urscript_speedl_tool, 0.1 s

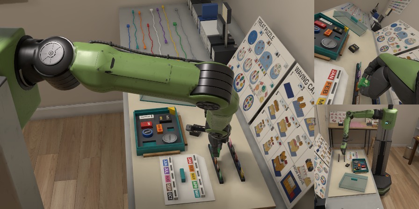R 150 892 1058, 1 100 2, 25 -2 97, 19, tips 15 28 124, 23 63 125, 6 62 125, -10 43 56. Base. Camera 1789, -3 55 83, 100 5 0

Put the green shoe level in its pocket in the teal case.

speedl(in_tool([0.003, 0.003, -0.004, 0.00, 0.00, 0.00]), a=5)
rq_move(242)
set_thumb([0.000, 0.000, 0.000])
set_index([0.000, 0.000, 0.000])
set_middle([0.000, 0.000, 0.000])
set_ring([0.000, 0.000, 0.000])
set_base([0.000, 0.000, 0.33])
